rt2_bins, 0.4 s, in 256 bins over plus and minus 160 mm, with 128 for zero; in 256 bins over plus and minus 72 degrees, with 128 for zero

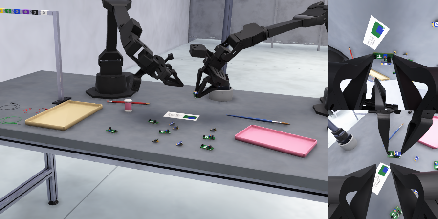R 334 -120 133, -45 65 -62, 88 46 -15, 25. L 330 -53 108, -3 -54 -84, 90 35 -26, 34. Camera 1492 97 413, -93 -21 -30, -23 97 2

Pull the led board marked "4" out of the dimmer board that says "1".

0 134 145 114 132 147 111 157 122 124 131 126 131 125 163
